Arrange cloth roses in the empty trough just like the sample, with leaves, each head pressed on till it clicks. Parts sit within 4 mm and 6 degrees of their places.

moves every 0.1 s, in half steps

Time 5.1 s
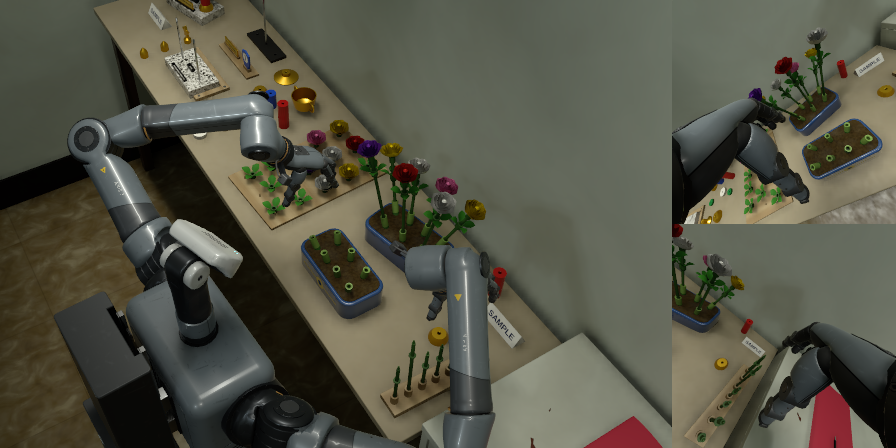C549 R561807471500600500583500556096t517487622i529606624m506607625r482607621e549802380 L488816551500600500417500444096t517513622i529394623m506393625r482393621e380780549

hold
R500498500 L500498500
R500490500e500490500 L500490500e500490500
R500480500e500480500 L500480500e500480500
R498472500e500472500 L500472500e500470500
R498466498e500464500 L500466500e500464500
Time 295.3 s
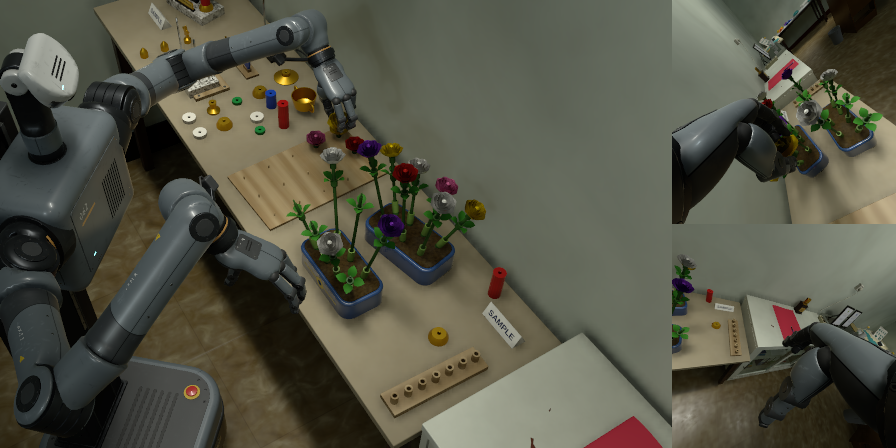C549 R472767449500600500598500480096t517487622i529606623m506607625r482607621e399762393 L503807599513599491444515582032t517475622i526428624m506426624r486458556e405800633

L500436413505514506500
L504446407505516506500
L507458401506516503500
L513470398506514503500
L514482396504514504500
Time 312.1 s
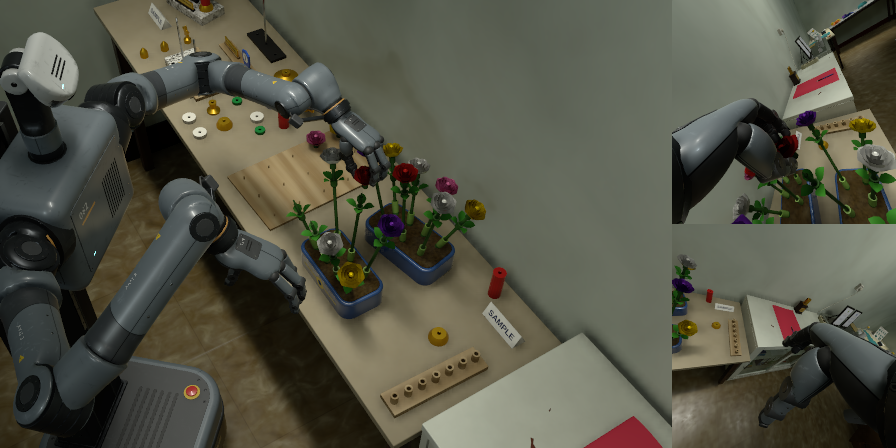C549 R472767449500600500598500480096t517487622i529606623m506607625r482607621e399762393 L518803550517596476420528554032t516477623i526428624m506429624r487458557e423796626

L500502502
L501512506
L499522510
L497526510
L497522506502500502500
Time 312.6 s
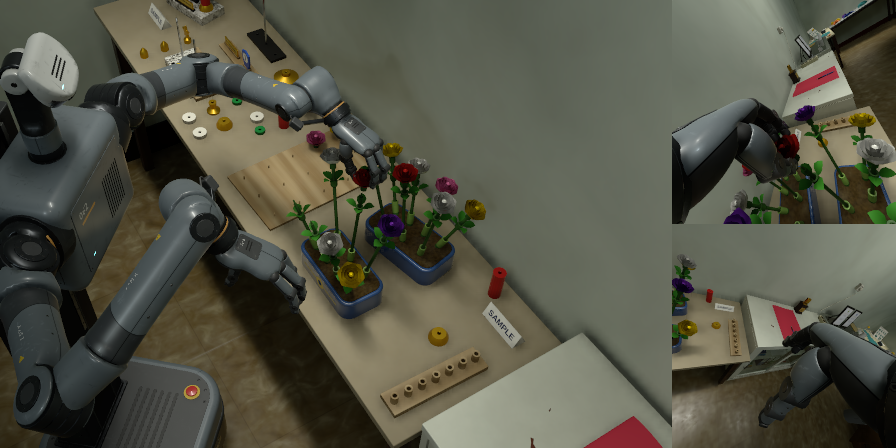C549 R472767449500600500598500480096t517487622i529606623m506607625r482607621e399762393 L518806552517596476420528554034t517478623i526428624m506428624r487458557e421798627

L498514502
hold
hold
hold
Lt503483497i500509499m500509497r500499499
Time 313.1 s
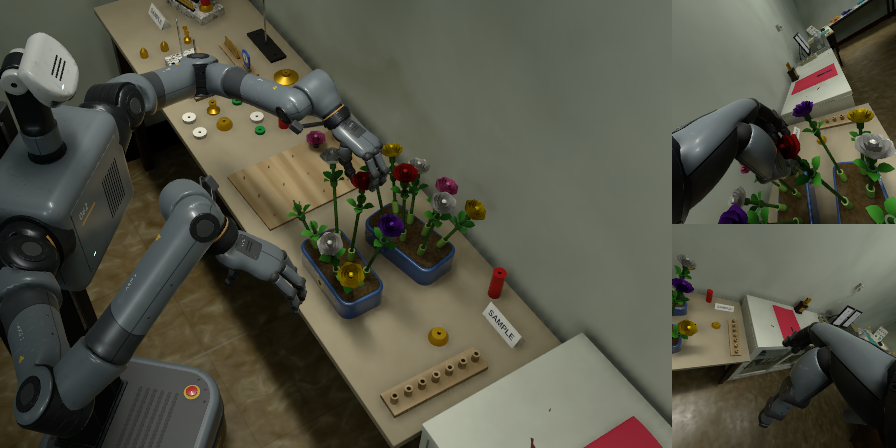C549 R472767449500600500598500480096t517487622i529606623m506607625r482607621e399762393 L518809552517596477420527554037t517480623i526427625m506427625r487458557e421798627

L500502500
L500504500i500509498
L500506500t501482497
L500504500
L498506500
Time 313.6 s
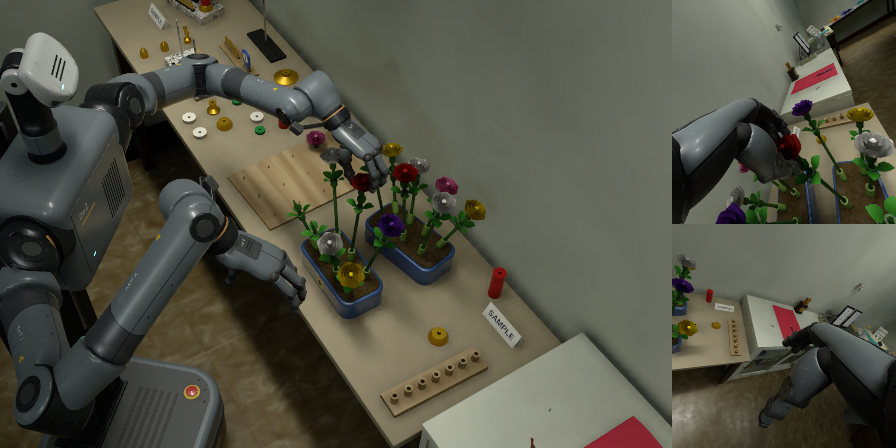C549 R472767449500600500598500480096t517487622i529606623m506607625r482607621e399762393 L518810552517596477420527554039t518482624i526426625m506427625r486457556e421798627

L498506500
L498508498
L500508498
L500510500t501478495
L500510500t501476495i499512498m500512496
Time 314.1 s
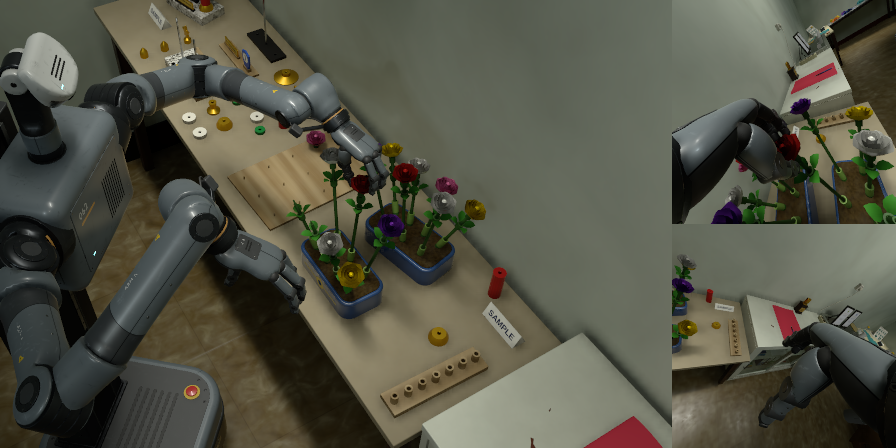C549 R472767449500600500598500480096t517487622i529606623m506607625r482607621e399762393 L517811552517596477420527554041t517483624i526425625m506426625r486457556e420799627

L500500500t502474493i499513497m500514495
Lt502473493i499514497
hold
hold
hold
hold
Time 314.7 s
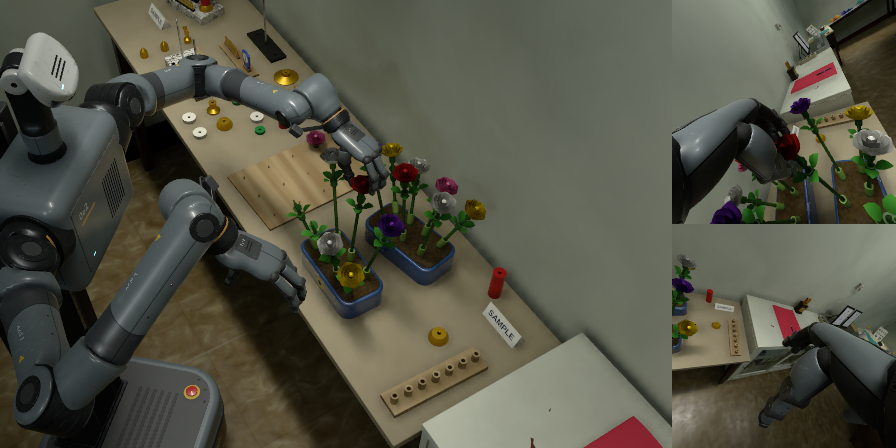C549 R472767449500600500598500480096t517487622i529606623m506607625r482607621e399762393 L517811552517596477420527554040t516482623i526425625m506426625r486457556e420799627

L500500500t503474494
L500506500t502481496i500510498m500511496
L498512500
L498516498t502480496i500511498
L498520498t502477495i499512498m500513496
L500518500t503475495i499514498m500514496
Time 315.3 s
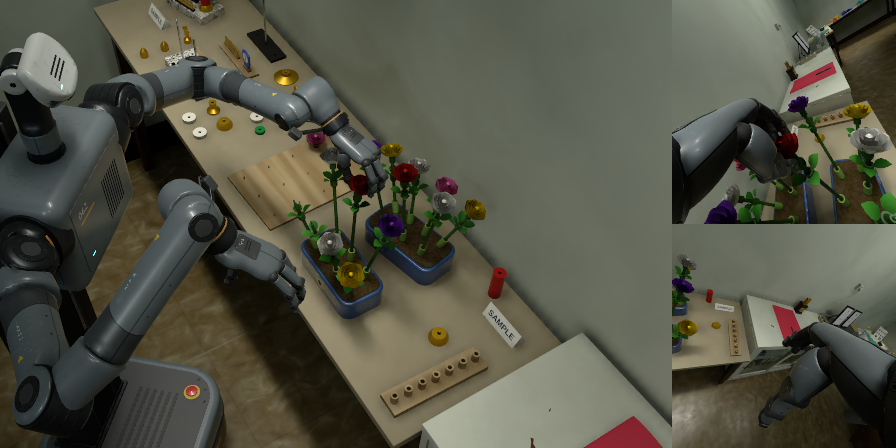C549 R472767449500600500598500480096t517487622i529606623m506607625r482607621e399762393 L517813552517596477420527554036t517479623i526426624m506428623r486457556e420800627

Lt501483496i500511498m500510497
Lt502482496i499513498m500512497
Lt502479495i499514497m500513496
Li499514497
L500508500i499514497
L498512500i499514497
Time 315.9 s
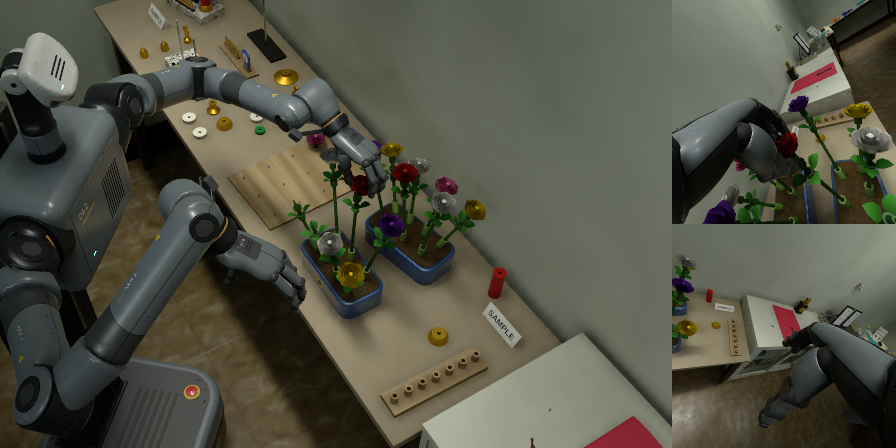C549 R472767449500600500598500480096t517487622i529606623m506607625r482607621e399762393 L517814552518596477420528554034t517477623i526426625m506428624r486457556e419800627

L498514500500500502500
hold
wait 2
L500518500
L498520500
hold
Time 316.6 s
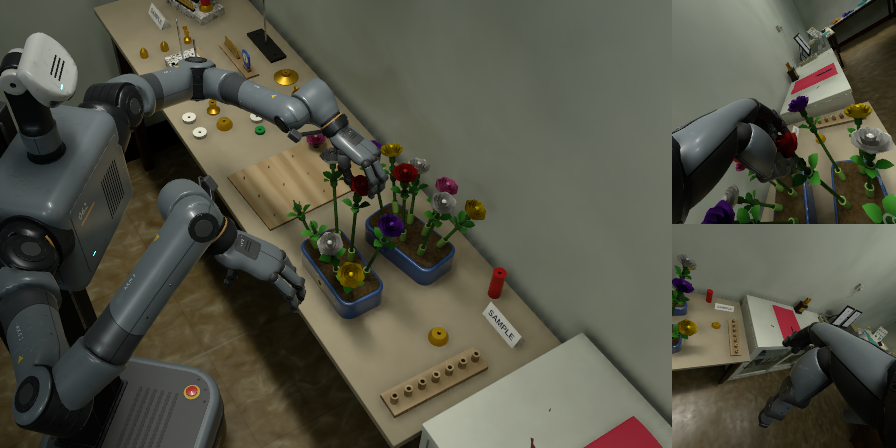C549 R472767449500600500598500480096t517487622i529606623m506607625r482607621e399762393 L517814552518595476421529554034t517477623i526426625m506428624r486457556e419800627

hold
hold
L500524500
L498528500
hold
Lt502479494i499513497m500512497
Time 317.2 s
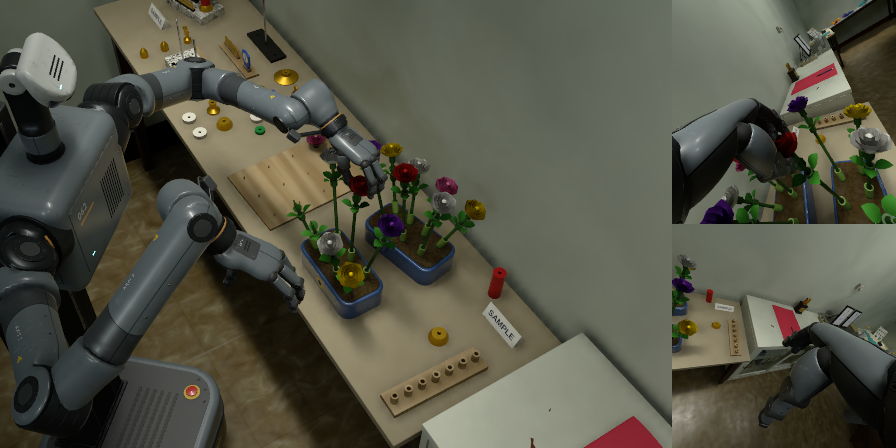C549 R472767449500600500598500480096t517487622i529606623m506607625r482607621e399762393 L517814551519595476421529554034t517477623i526426625m506428623r486457556e419801627

hold
hold
hold
L500512500t501485497i499511499m500510498
L500498500t500495499i500504499m500504499
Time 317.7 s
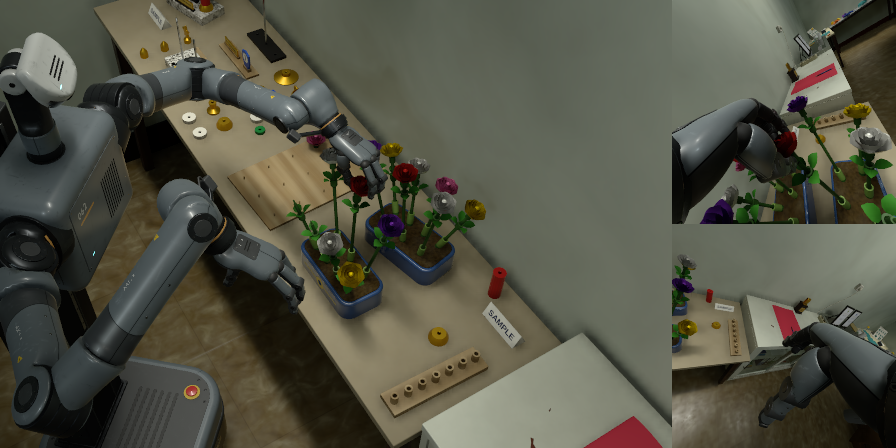C549 R472767449500600500598500480096t517487622i529606623m506607625r482607621e399762393 L517814551518595476421529554034t517476622i526425624m506427624r486457556e419801627

L502498500t500501500i500499500m500499500
L500498500
Lt500501500i500498500m500498500
L498494500t500501500i500498500m500498500
L500478500t500506500i501494500m500494500r500501502
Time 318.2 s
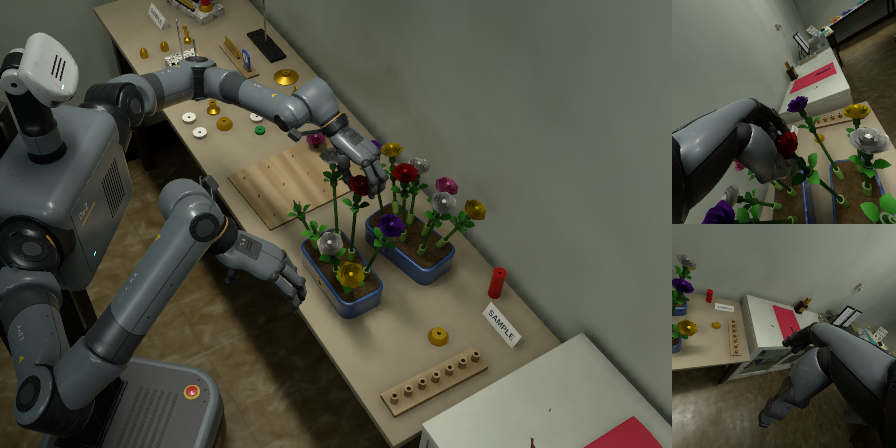C549 R472767449500600500598500480096t517487622i529606623m506607625r482607621e399762393 L517814551517596477420527554039t517479623i526423624m506425624r486457556e420800627

L504462502t500512500i501492500m500491500r500501505
L506454501i501494500m500493500r500501505
L504458502t500507500i500498500r500501505
L500474502t500502501m500499501r500501505
Lr500501505
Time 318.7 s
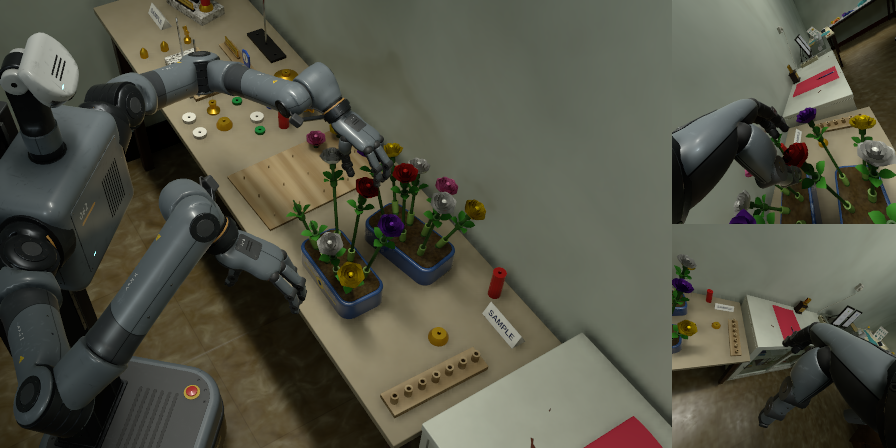C549 R472767449500600500598500480096t517487622i529606623m506607625r482607621e399762393 L518804552517596477420527554058t516490623i527416624m506416624r487459562e422796627

hold
hold
Lt501500500i500499500
Lt516494501i501490499m500496501r500500502
Lt543470494i503472494m500484501r500501516
Lt554446478i505456484m500459496r499474547
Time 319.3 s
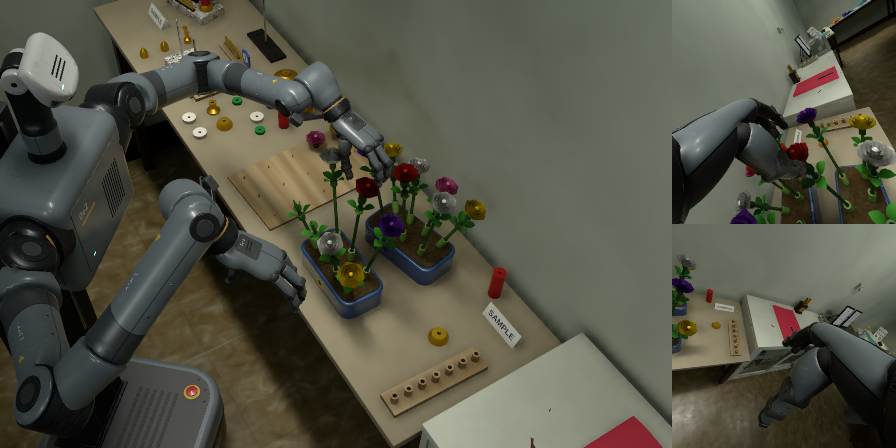C549 R472767449500600500598500480096t517487622i529606623m506607625r482607621e399762393 L518804552517596477420527554059t535483625i528405623m506410626r487461571e422796627

Lt538430460i505455476m500443481r494424546
Lt501432455i503473483m500455481r492403517
Lt485456470i501489491m500477485r493424487
Li501494494m500493494r497467482
Lt492497500i499506506m500504503r499490492
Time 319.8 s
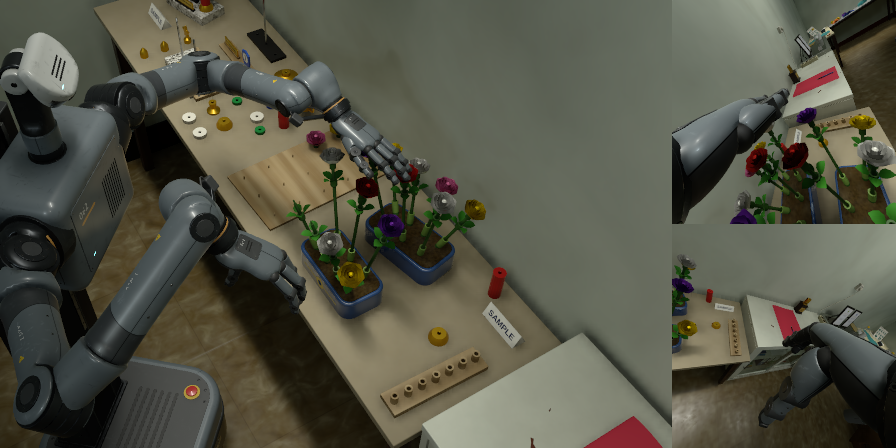C549 R472767449500600500598500480096t517487622i529606623m506607625r482607621e399762393 L518804552517596477420527554027t564401576i533362602m506353608r479365606e422796627

Lt496513509i496535523m500540518r502516510
Lt490527513i493569528m500586504r507569513
Lt479540509i492579515m500592468r508595481
Lt468543499i495555502m500560451r506575455
Lt474533494r502532453
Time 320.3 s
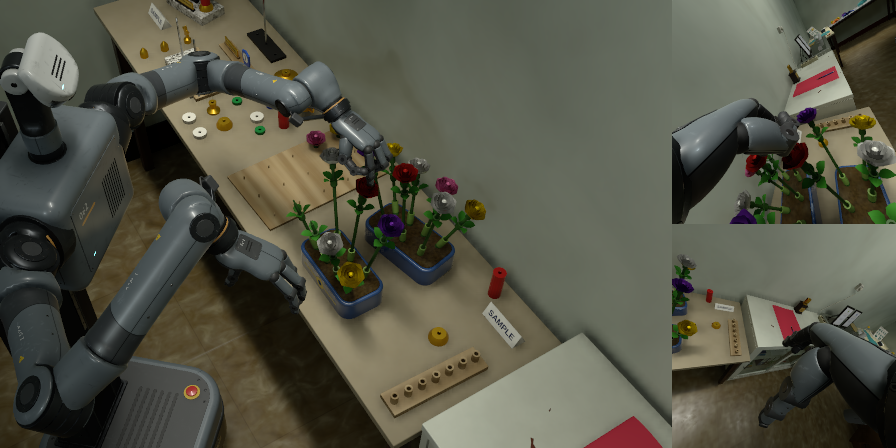C549 R472767449500600500598500480096t517487622i529606623m506607625r482607621e399762393 L518804552517596477420527554000t540437587i524441627m506453589r487454591e422796627

Lt485518496i499508498
Lt492505496i500503499m500501496r500500492
Lt497502497i500504499r500500497
L501500506496500500500i500504499
L503500512492500501500
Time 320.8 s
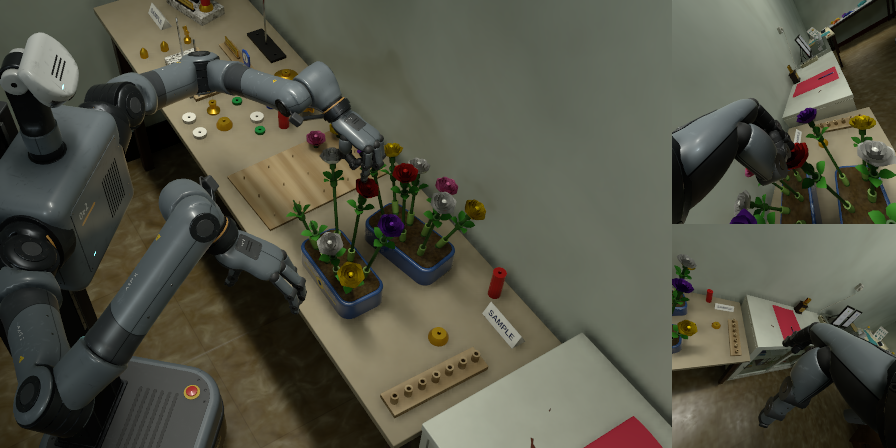C549 R472767449500600500598500480096t517487622i529606623m506607625r482607621e399762393 L518804552517596476420528554000t524455581i524451624m506456575r487460567e422796627

L504500514490500501500t499501500
L501500512492500501500
L501500508
L500500502498500500500
hold
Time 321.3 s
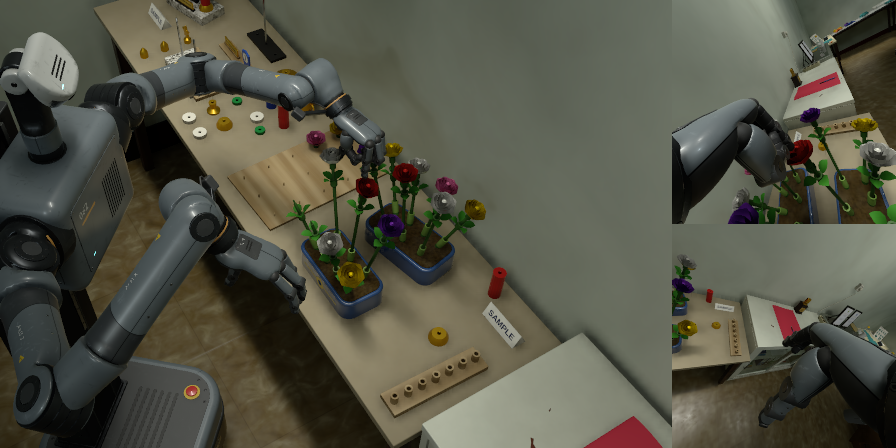C549 R472767449500600500598500480096t517487622i529606623m506607625r482607621e399762393 L518804555516594470420530552000t523456581i524452624m506456575r487460567e420797628

hold
hold
L500502500
L500506500
L498508500
L498508500
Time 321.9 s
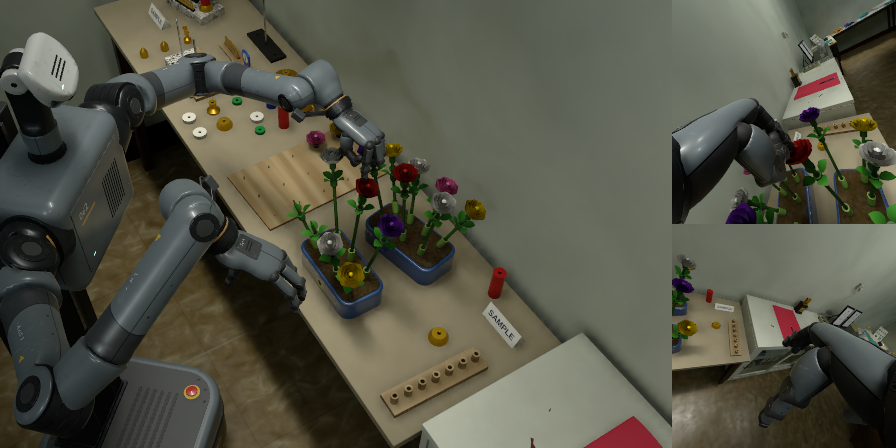C549 R472767449500600500598500480096t517487622i529606623m506607625r482607621e399762393 L518805555516594470420530552000t523456581i524452624m506456575r487460567e420798628

L498508500
L500508500
L500508500
L500500500
hold
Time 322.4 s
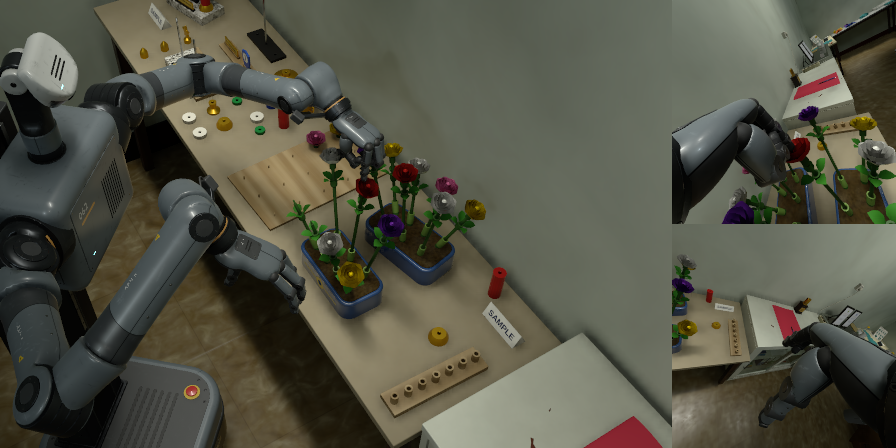C549 R472767449500600500598500480096t517487622i529606623m506607625r482607621e399762393 L518806554516594470420530552000t523456581i524452624m506456575r487460567e420798628

hold
hold
Li500502499
hold
hold
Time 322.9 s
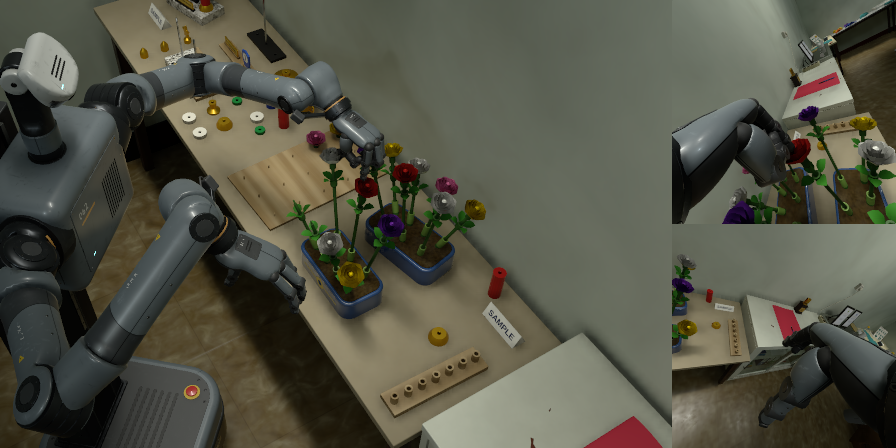C549 R472767449500600500598500480096t517487622i529606623m506607625r482607621e399762393 L518806554516594470420530552000t523456581i523453624m506456575r487460567e420798628

L500502500
L500508500i500499501
L500512498
L498516498
L498518500i500501500
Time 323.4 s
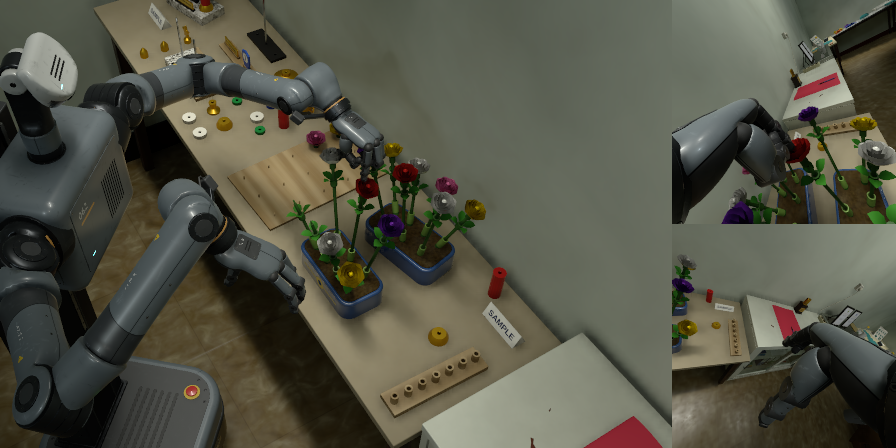C549 R472767449500600500598500480096t517487622i529606623m506607625r482607621e399762393 L518806554517594470420531552000t523456581i524452624m506456575r487460567e419799627

L500520500i500503499
hold
L502522500
Li500503499
hold
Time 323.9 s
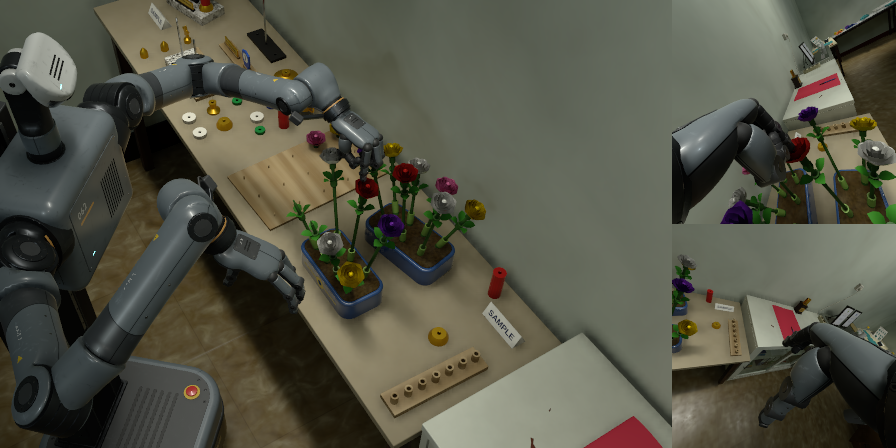C549 R472767449500600500598500480096t517487622i529606623m506607625r482607621e399762393 L518806554517594469420532552000t523456581i524452624m506456575r487460567e419799628

L502524500
hold
hold
L502524500
L502526500i500502499
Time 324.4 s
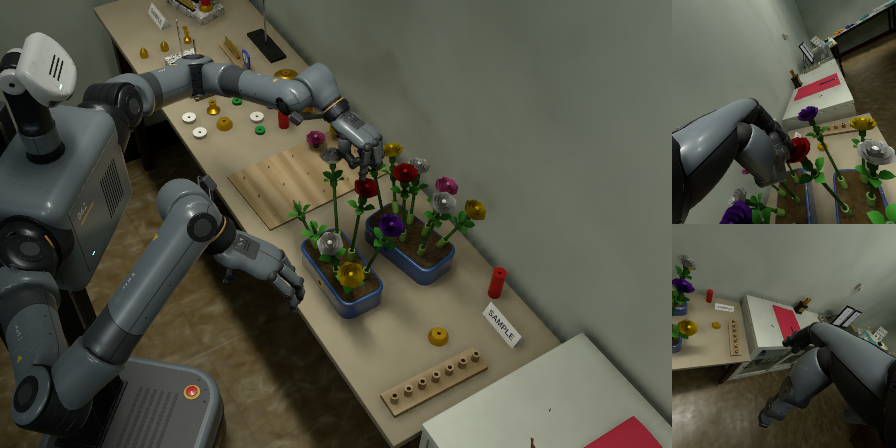C549 R472767449500600500598500480096t517487622i529606623m506607625r482607621e399762393 L517806554517594469420532552000t523457581i523454624m506456575r487460567e419799628

L502528500
L502528500
L502528498i500498501
L502530498i500496502
L502532500
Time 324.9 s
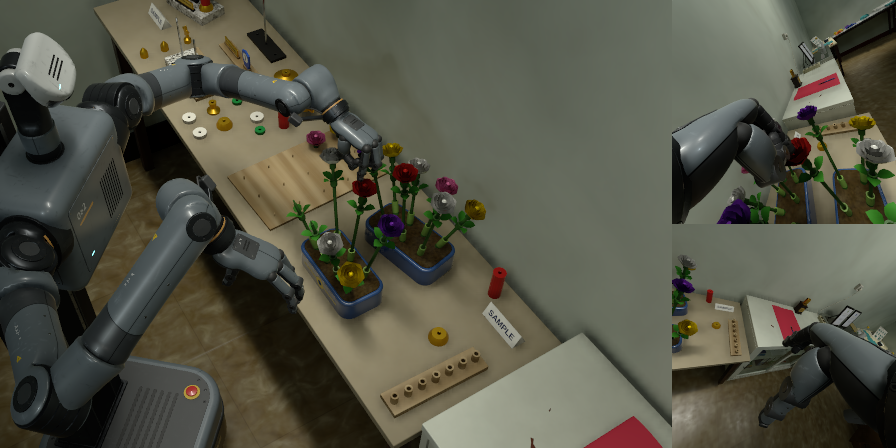C549 R472767449500600500598500480096t517487622i529606623m506607625r482607621e399762393 L517807554518594469420532552000t523457581i523458622m506456575r487460567e419799628

Li500495502
L504534498i500495502
L506534497i500495502
Li500494502
hold
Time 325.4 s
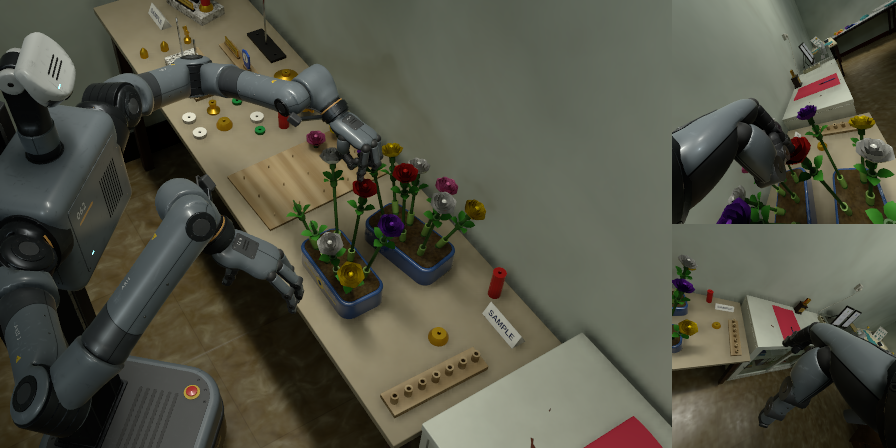C549 R471767449500600500598500481096t517487622i529606623m506607625r482607621e399762393 L517807555518594469421532552000t523457581i523455623m506456575r487460567e418799628

Li501494502
L506534497i500494502
hold
hold
L506522497
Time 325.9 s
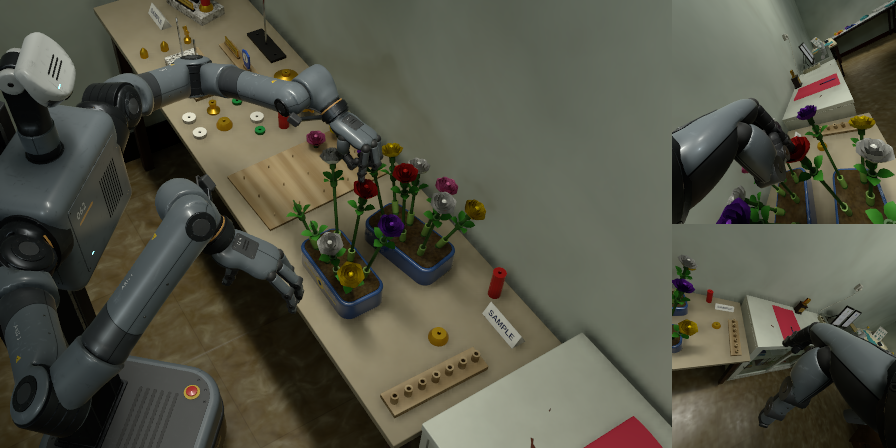C549 R471767449500600500598500480096t517487622i529606623m506607625r482607621e399762393 L517807554518593469421532552000t523457581i523453624m506456575r487460567e418800628

L508504499
L510482501
L510458501
L504434502i500501500
L500420500i500502499
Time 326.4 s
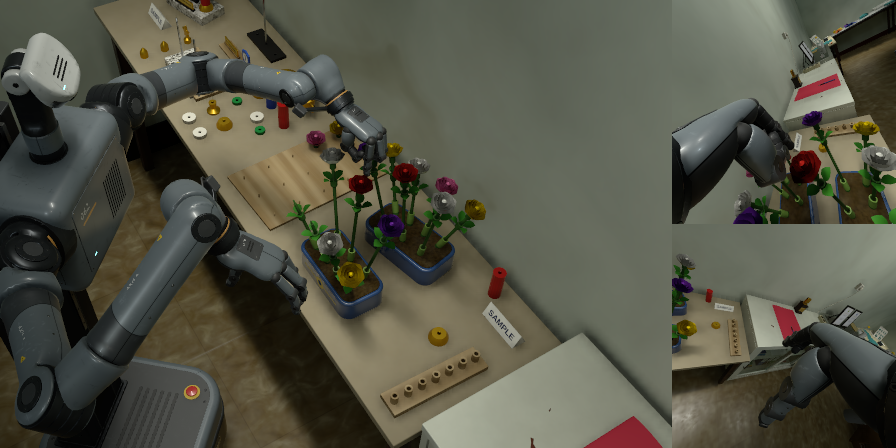C549 R473767449500600500598500480096t517487622i529606623m506607625r482607621e399762393 L519799555516594470420530552000t523456581i524450625m506456575r487460567e422796627

L500424500i500503499
L502438502
L502462502
hold
L500498500
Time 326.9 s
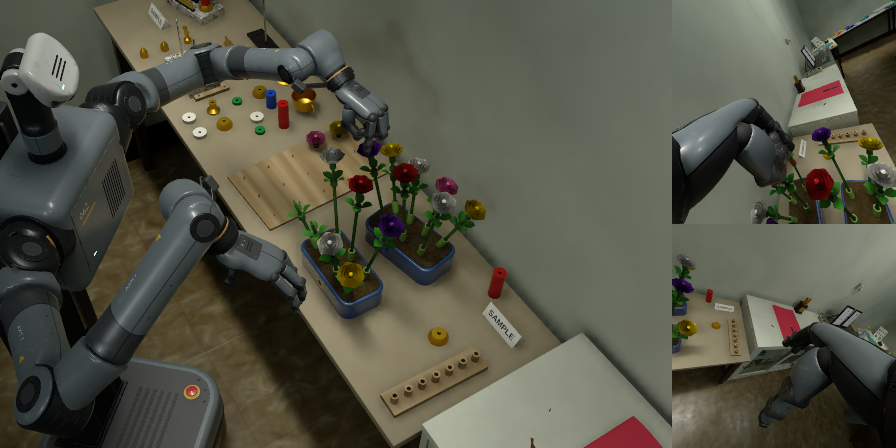C549 R473767449500600500598500480096t517487622i529606623m506607625r482607621e399762393 L519786555516594470420530552000t523456581i524452624m506456575r487460567e426790627

hold
hold
Lt500499503i500497501m500500501
Lt499502519i502482504m500499513
Lt496521538i504461504m500488534
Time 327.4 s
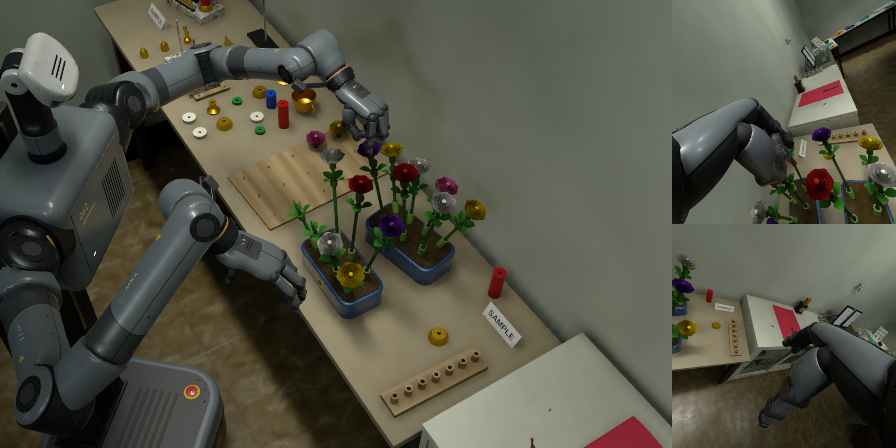C549 R472767449500600500598500480096t517487622i529606623m506607625r482607621e399762393 L519786555516594470420530552000t523456592i524443627m506456583r487460567e426790627

Lt494545539i505452500m500458546
Lt495553522i504457495m500444534
Lt498537505m500451515
Lt499518498m500473502
Lt500507498m500488500
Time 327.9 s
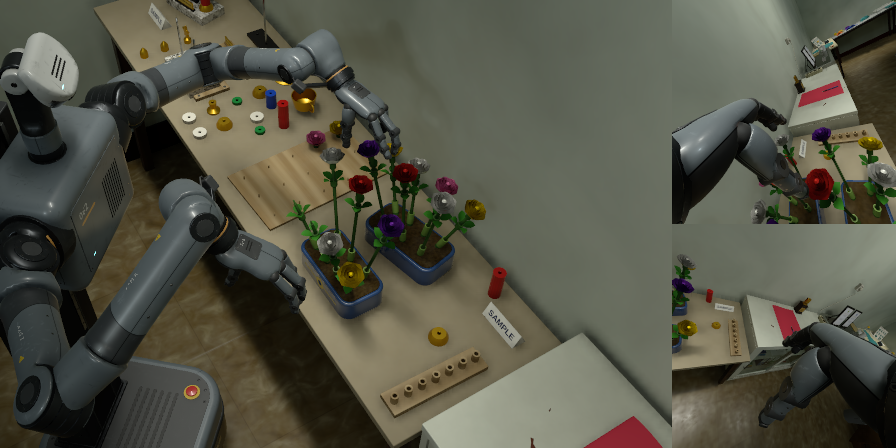C549 R472767449500600500598500480096t517487622i529606623m506607625r482607621e399762393 L519786555516594470420530552096t517511623i529398625m506396625r487460567e426790627

hold
hold
Lt500501500
hold
hold
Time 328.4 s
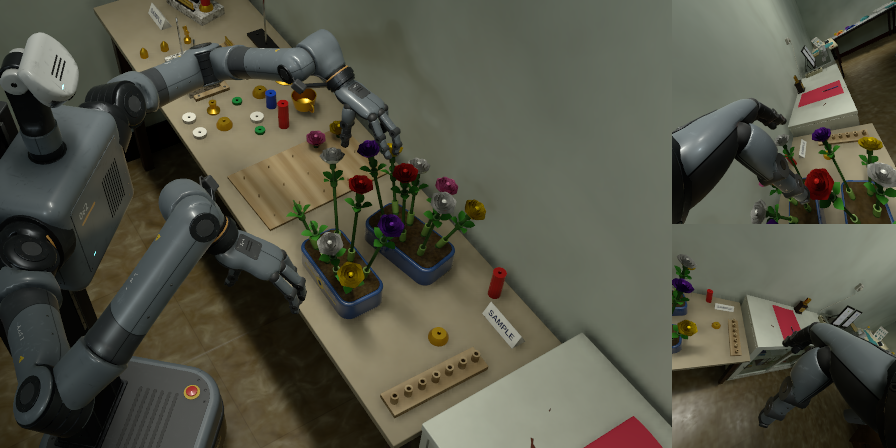C549 R472767449500600500598500480096t517487622i529606623m506607625r482607621e399762393 L519786555516594470420530552096t517513622i529398625m506393625r487460567e426790627

hold
L496502504i500498500m500501500
L489508523t500494502i500504500m500506500
L477516547t500489502i499510500m500512500
L468526570t500488501i499512500m500511500
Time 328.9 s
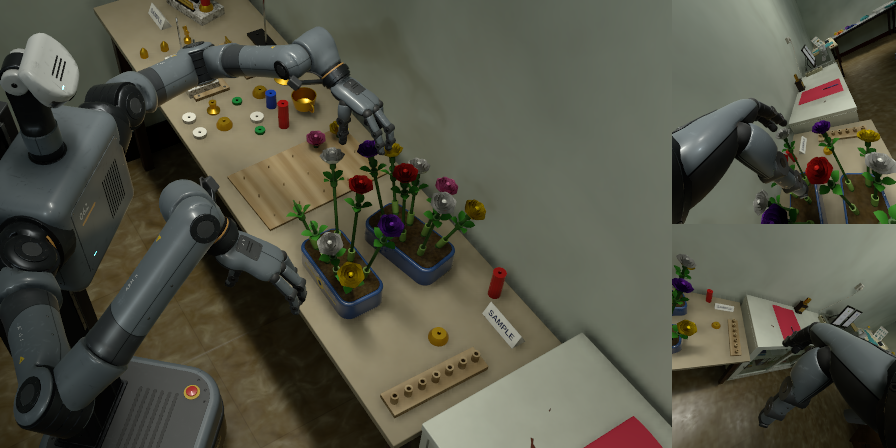C549 R473767449500600500598500480096t517487622i529606623m506607625r482607621e399762393 L517787560516594470420530552091t517508623i528403625m506399625r487460567e421791629

L461534585t500488500i499511500m500511500
L460538591502498500500t499490500i500504500m500512500
L462540591502496500500t499495500i500505500m500505500
L464542589504494500500t500495500m500505500
L466546588504492500500t500496500i500501500m500501500
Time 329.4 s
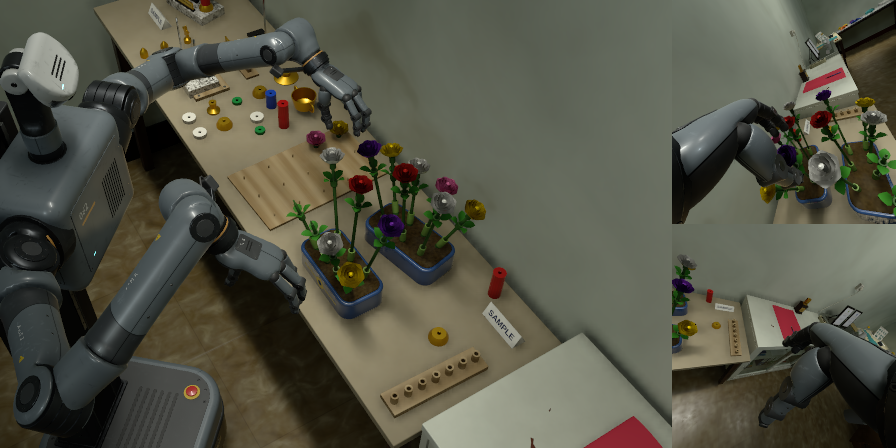C549 R472767449500600500598500481096t517487622i529606623m506607625r482607621e399762393 L507798584518594472419531550065t517494624i527414625m506412625r487460567e402799634

L468550588504492498500t501488500i500504500m500505499r500500498
L470552588504492498500t500499500i500501500m500501500r500501500
L472554588506492499500t500492500i500506500m500505500r500500499
L473558586506490499500t500505500i500499500m500499500r500500501
L475560581504490498500
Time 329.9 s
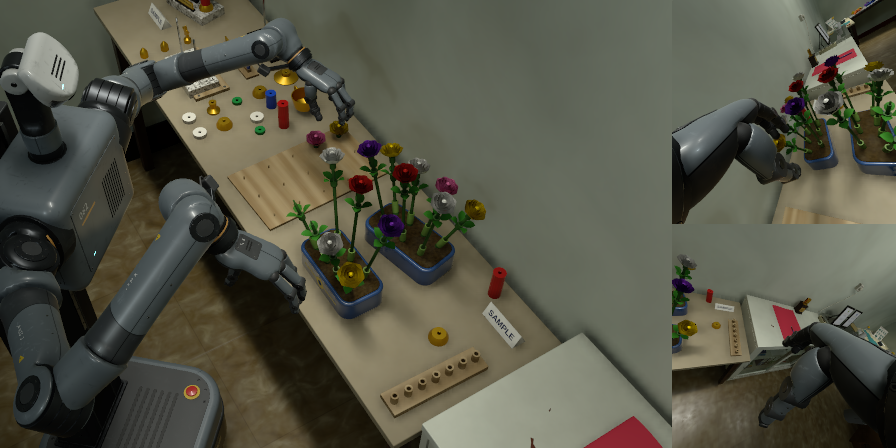C549 R472767449500600500598500480096t517487622i529606623m506607625r482607621e399762393 L499814610523595477415531543055t517488624i527417625m506416625r487460566e386808632

L477562581504492498500m500498500
L479566579506492497500
L478568577506492499500
L478568575504492500500
L478570575504490498500
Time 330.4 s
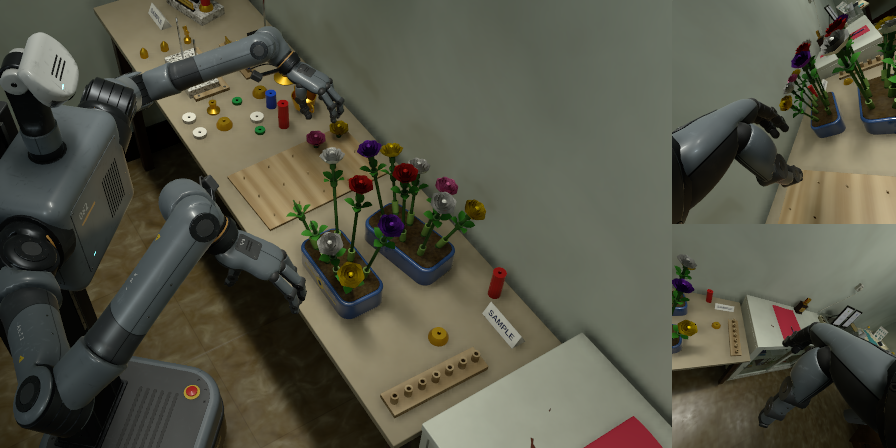C549 R472767449500600500598500480096t517487622i529606623m506607625r482607621e399762393 L493832632527595483413531538060t517492624i527415625m506415625r487460567e378813628

L478572573504490498500
L478572573506492497500
L480572571506492497500
L480574571504492498500
L478574571504492498500
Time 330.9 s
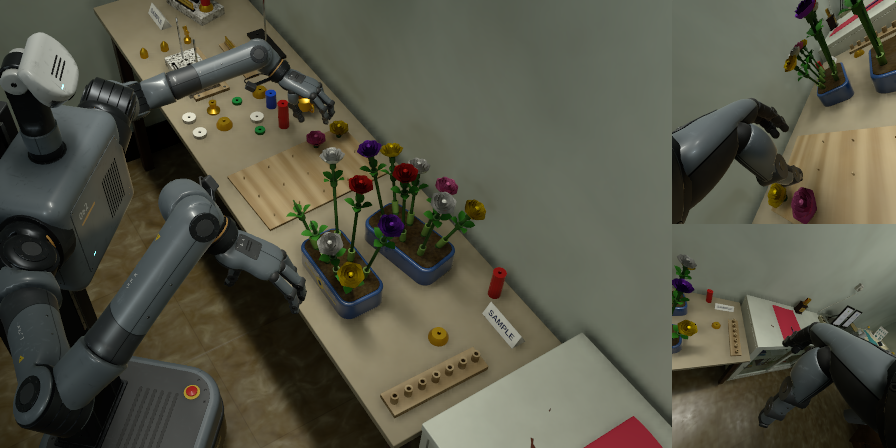C549 R472767449500600500598500480096t517487622i529606623m506607625r482607621e399762393 L488852652530595488411533532060t517492624i527415625m506415625r487460567e375818625

L480574569
L482564558502496500500
L487554546
L495542527
L503530510
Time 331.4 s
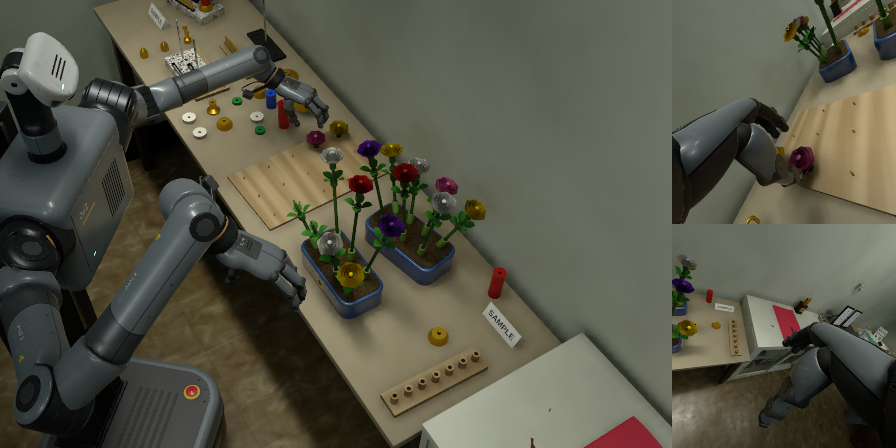C549 R472767449500600500598500480096t517487622i529606623m506607625r482607621e399762393 L485867664531594490410533530060t517492624i527415625m506415625r487460567e381820623

L504516500
hold
hold
hold
L502516502500502500500
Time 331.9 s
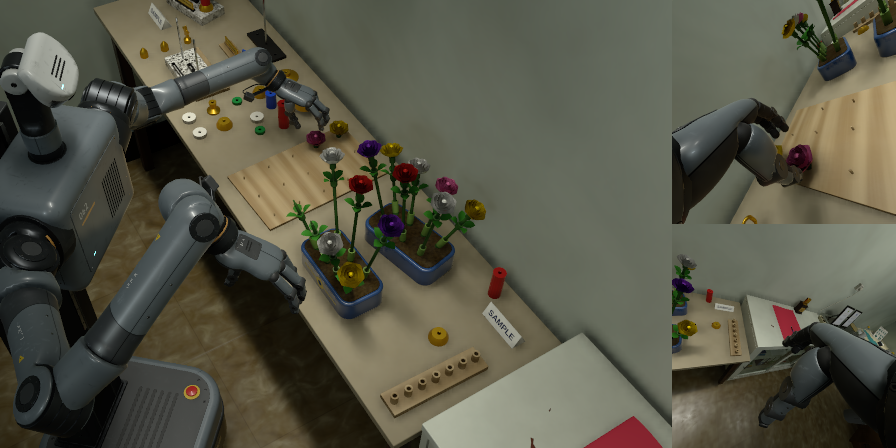C549 R472767449500600500598500480096t517487622i529606623m506607625r482607621e399762393 L485869664531595490410533530060t517492624i527415625m506415625r487460567e382820623

L506534503500504500500
L510540501
L512538499500502500500
L510536497
L509532495
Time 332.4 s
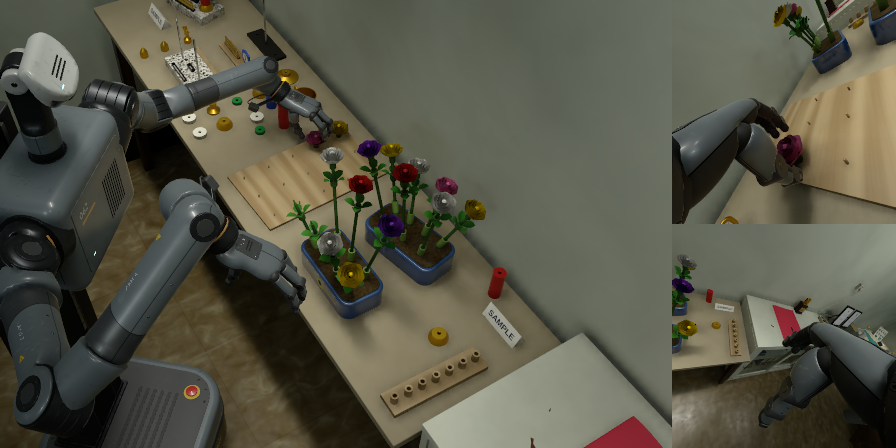C549 R472767449500600500598500480096t517487622i529606623m506607625r482607621e399762393 L488879664531595489411533532060t517492624i527415625m506415625r487460567e389822622

L506518495
hold
L500500500
hold
Lt500498500i500502500m500503500
Lt500496500i500505500m500505500
Lt500496500m500505500
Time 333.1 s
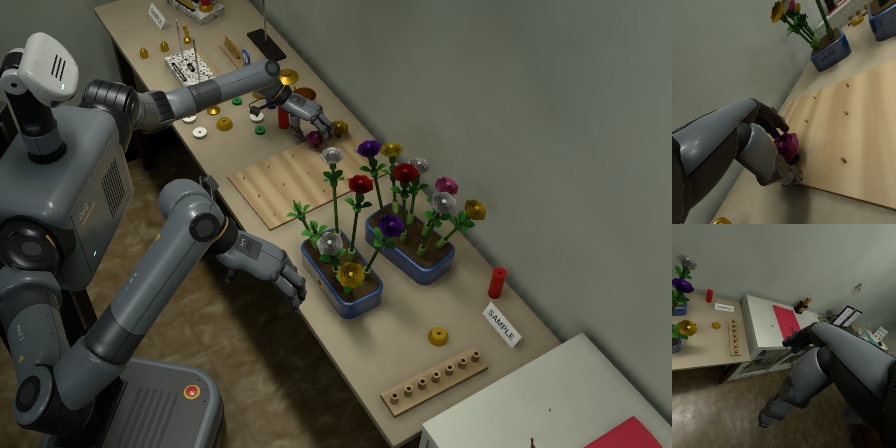C549 R472767449500600500598500480096t517487622i529606623m506607625r482607621e399762393 L489881663531595489411533532058t517491624i527416625m506416625r487460567e390822621

Lt500496500i500505500m500505500
Lt500496500i500505500m500505500
Lt500496500i500505500m500501500
Lt500496500i500502500m500499500
Lt500496500i500499500
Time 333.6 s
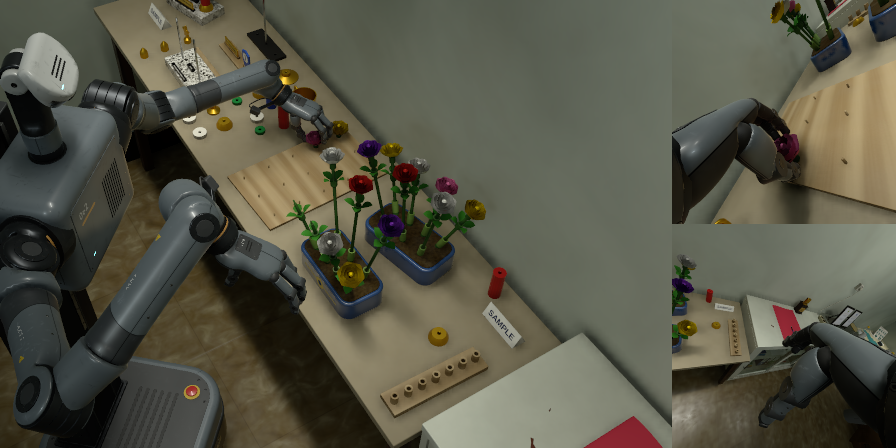C549 R472767449500600500598500480096t517487622i529606623m506607625r482607621e399762393 L489880663531595489411533532046t517484624i526423625m506421625r487460567e390822621

Lt499496500i500499500
Lt499496500
Lt500495500
Lt500500499
Lt501491498i500506499m500505499r500500499
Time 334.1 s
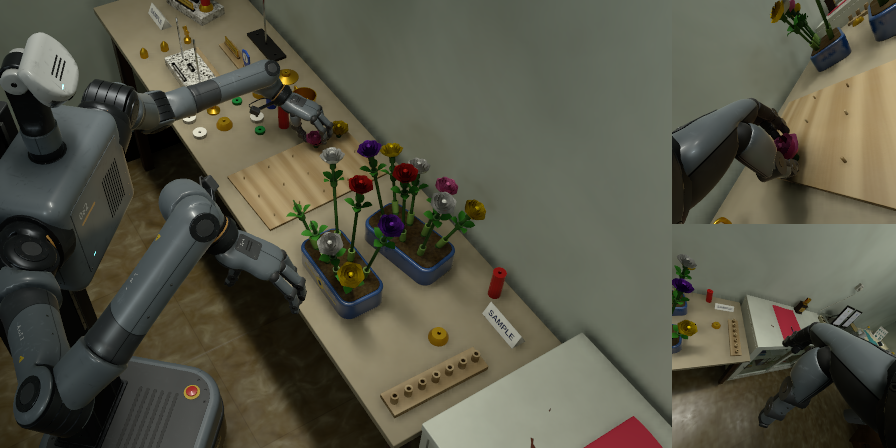C549 R472767449500600500598500480096t517487622i529606623m506607625r482607621e399762393 L489881663531595489411533532044t517480624i526421625m506419625r487460567e390822621

Lt502482496i499511499m500510498r500500497
Lt502475493i499514497m500514496
Lr500500497
Lt502476493i499515497m500513496r500500497
Lt502477494m500513497r500500497
